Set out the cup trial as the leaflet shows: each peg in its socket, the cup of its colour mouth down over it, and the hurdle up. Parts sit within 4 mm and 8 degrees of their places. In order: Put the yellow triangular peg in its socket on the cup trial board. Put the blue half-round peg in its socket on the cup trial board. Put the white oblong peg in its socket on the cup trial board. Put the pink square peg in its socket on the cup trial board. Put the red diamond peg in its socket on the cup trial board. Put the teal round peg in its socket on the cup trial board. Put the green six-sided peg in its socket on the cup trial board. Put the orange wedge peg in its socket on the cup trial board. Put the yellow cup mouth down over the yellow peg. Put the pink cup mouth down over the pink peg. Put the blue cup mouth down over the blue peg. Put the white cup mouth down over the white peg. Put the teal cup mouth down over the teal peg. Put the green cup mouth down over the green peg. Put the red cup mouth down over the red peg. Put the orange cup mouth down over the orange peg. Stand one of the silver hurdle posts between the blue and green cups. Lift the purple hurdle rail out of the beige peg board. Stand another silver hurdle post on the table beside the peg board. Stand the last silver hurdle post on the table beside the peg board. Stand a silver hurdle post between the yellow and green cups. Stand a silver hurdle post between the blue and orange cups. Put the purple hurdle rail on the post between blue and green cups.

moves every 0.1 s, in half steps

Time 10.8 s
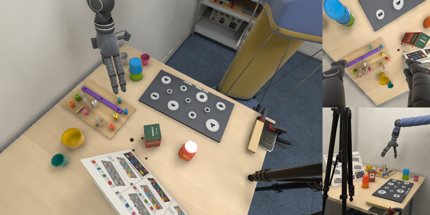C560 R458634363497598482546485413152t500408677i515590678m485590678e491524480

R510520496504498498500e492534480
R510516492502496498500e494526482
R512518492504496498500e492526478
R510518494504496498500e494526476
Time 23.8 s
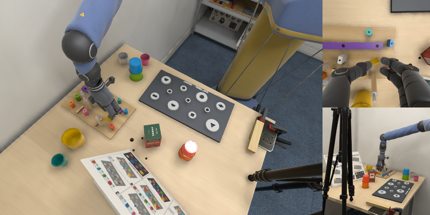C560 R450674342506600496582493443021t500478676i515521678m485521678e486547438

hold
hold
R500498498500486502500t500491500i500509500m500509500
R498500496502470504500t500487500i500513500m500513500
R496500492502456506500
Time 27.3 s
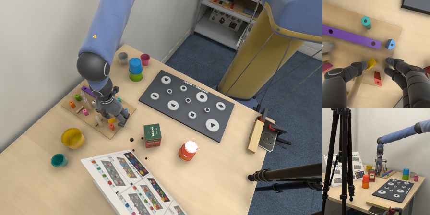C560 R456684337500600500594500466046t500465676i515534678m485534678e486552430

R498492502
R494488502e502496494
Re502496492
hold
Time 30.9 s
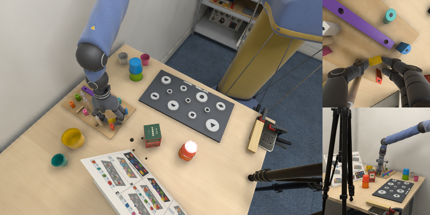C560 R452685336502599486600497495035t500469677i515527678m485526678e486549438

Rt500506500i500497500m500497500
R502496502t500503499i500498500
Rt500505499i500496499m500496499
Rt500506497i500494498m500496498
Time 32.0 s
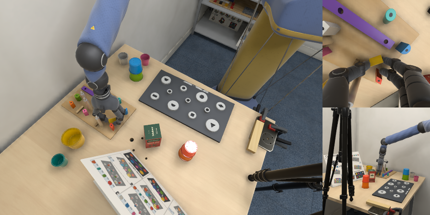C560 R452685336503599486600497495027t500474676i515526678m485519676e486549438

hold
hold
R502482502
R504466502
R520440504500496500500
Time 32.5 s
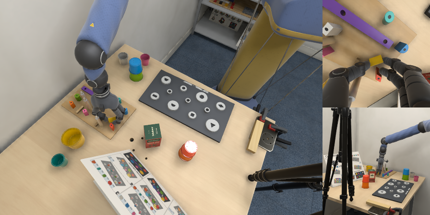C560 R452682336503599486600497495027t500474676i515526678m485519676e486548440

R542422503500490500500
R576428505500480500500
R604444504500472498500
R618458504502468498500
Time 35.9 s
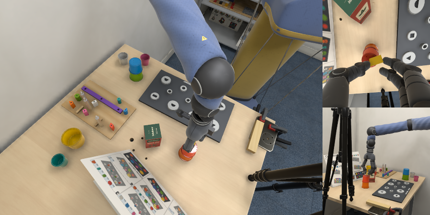C560 R543657304513599495561496579027t500474676i515526678m485519676e491546404

R502508502498500500500i500491497
R502508502
R500508502
R502506502
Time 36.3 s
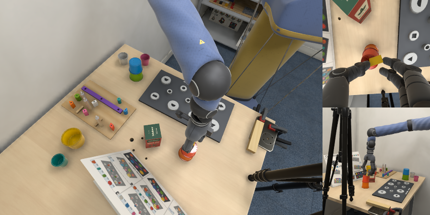C560 R543659304513599494561496579026t500473676i515526678m485519676e491547404

R502506502
R502496502
hold
hold
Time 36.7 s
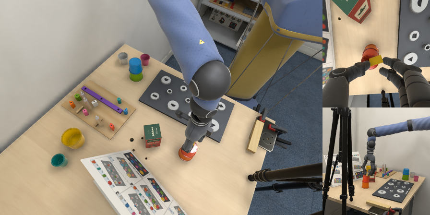C560 R543659304513599494561496579027t500473676i515526678m485519676e491547405

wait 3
Rt500503499i500494498
Rt500501500i500498500
Rt500499500i500501500m500501500
Rt500498500i500502500m500503500
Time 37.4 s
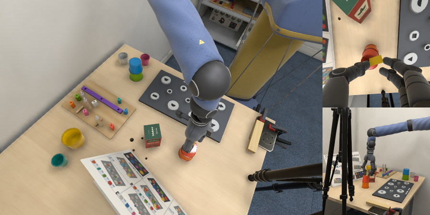C560 R543659304513599494561496579029t500472676i515527678m485519676e491547405

Rt500496500i500503500m500504500
Rt500495500i500504500m500506500
Rt500493500i500505500m500510501
Rt500493500i500504500m500510501
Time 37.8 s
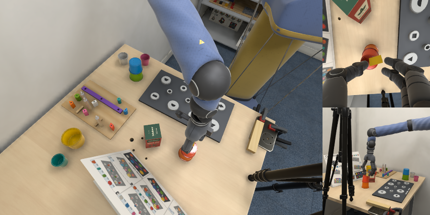C560 R543659304513599494561496579041t500466676i515532678m485527677e491547405

Rt500496500m500507501
R502496500m500504501
Rt500501500
R504492502t500495501i500507500m500508501
R504482502t500494500
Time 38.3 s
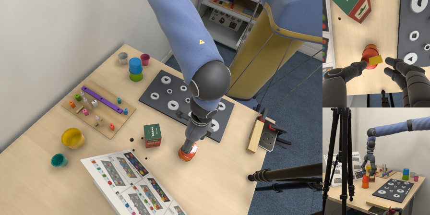C560 R543659304513599494561496579048t500463676i515534678m485534678e491547405

R504470502498498504500i500506500m500507500
R506460506488492514500m500503500
R510462510480484524500
R514480514475478529500i500501500
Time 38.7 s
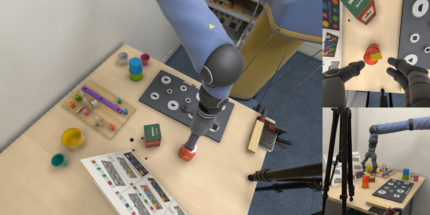C560 R543652305504599487555509583060t500458676i515540678m485540678e490545408

R514498512469476531500
R512508512465476529500
R512514514465478527500
R510520512462480523500
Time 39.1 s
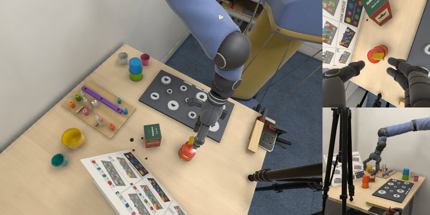C560 R545653306487591462534540585060t500458676i515540678m485540678e488547418

R508524510462486517500
R506524508468492513500
R504522506474496509500
R502520504480498504500
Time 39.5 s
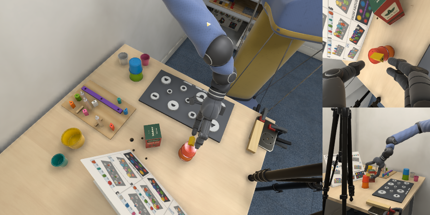C560 R547658307481579441523562575060t500458676i515540678m485540678e486551430

R500514504486500504500
R500506504492500502500
hold
hold
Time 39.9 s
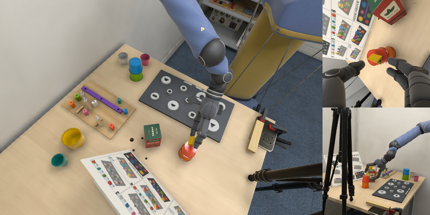C560 R546660308479575437522566571060t500458676i515540678m485540678e486553434

hold
hold
hold
hold
R502496496
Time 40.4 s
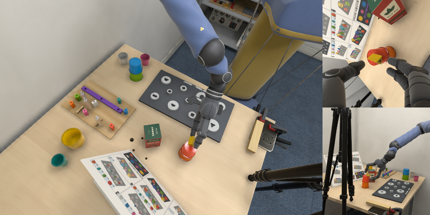C560 R546660307479575437522567571060t500458676i515540678m485540678e486553435

R500496490
R498496486498498500500
R498494484e500494496
R496494484
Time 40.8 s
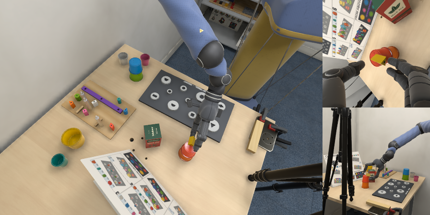C560 R545660304480574436521567571060t500458676i515540678m485540678e486552433

R498490484
R500486492
R502480498
R502478498
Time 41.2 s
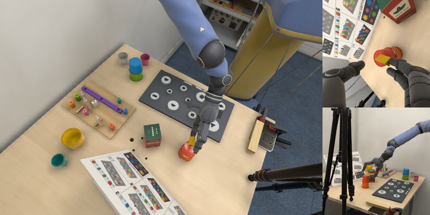C560 R545657302480574436521567571060t500458676i515540678m485540678e486552432

R502478496
R500478496
R500480494
R500480492
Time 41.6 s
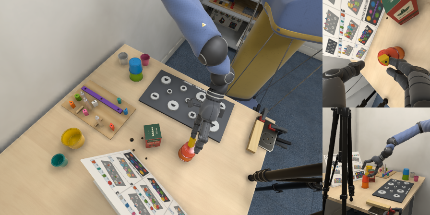C560 R544653301480574436521567571060t500458676i515540678m485540678e486550432

R500480492
R500482492
R500484490
R500486492
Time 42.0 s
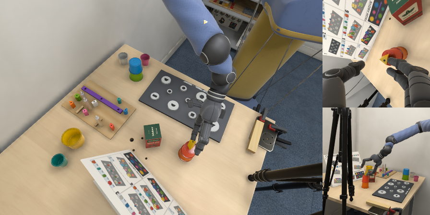C560 R543650298480574436521567571060t500458676i515540678m485540678e486550431

R502488494
R502484500
R504474506
R504462512
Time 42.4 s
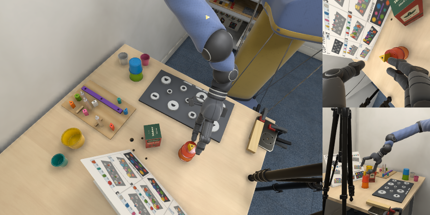C560 R544646299480574436521567571060t500458676i515540678m485540678e486549431

R506458514
R506462510
R504474506502500500500
R502488504
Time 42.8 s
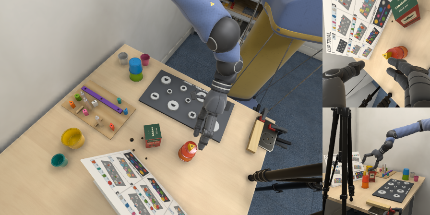C560 R544640301480574436521567571060t500458676i515540678m485540678e486547433

R502494502
hold
hold
R502488500502496500500t500504500i500495500m500496500
R502480500506492498500t500512500i500488500m500488500
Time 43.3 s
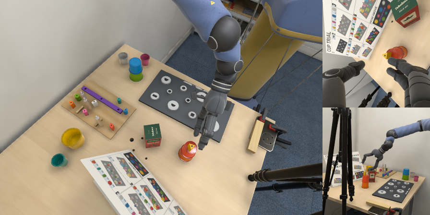C560 R544639300481575436520566572059t500458676i515540678m485540678e486546433

R498482498516480498500i500488500m500488500
R494490496526466495500t500512500i500487500m500488500
R494498494532458495500t500504500i500498500m500498500e502484484
R494504494536456497500t500503499i500497499m500497499
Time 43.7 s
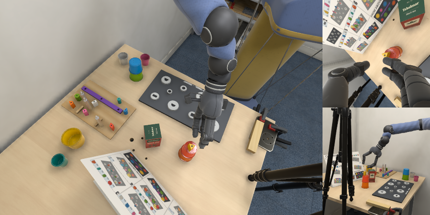C560 R543638300497585448504552585032t500472676i515526678m485527678e486543432

R494506492536456501500t500503500i500496500m500496500
R496508492536454505500t500504500i500495500m500495500
R496506492534456507500i500495500m500496500
R498506494534456511500t500500501i500499500m500499500e520490398
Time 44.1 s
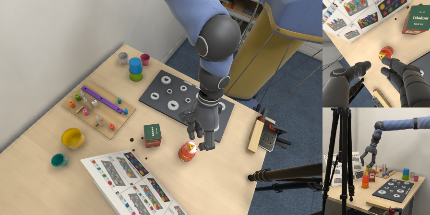C560 R542640299508596472472529592025t500475676i515523678m485523678e488542417

R498508494534456515500t500503499i500497499m500497499
R500512492532456517500t500502500i500499500m500498500e532486383
R500518492530458519500t500502499i500498499
R500520494526462519500t500504499i500496499m500497499e538458395
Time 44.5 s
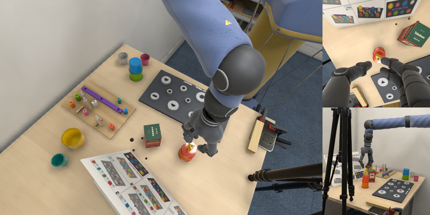C560 R540644298502600498441503581021t500477676i515521678m485521678e494539394

R500518498516476514500t500500501i500499500m500499500e529456429
R500508500506492508500t500502500i500498500m500498500e515476466
R502506506t500499501i500503501m500501501e508486484
R502502502i500502501e504488492
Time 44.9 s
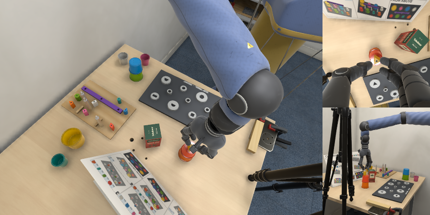C560 R540647297495600505433493574018t500479676i515519677m485520678e498531384

hold
Rt500499500m500501500
hold
hold
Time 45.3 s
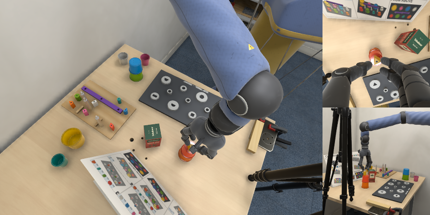C560 R540648297495600505433493574021t500477676i515521678m485521678e498530384

R502496502
hold
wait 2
R502508500e502500496
R502522500t500504500i500495500m500496500e504498492
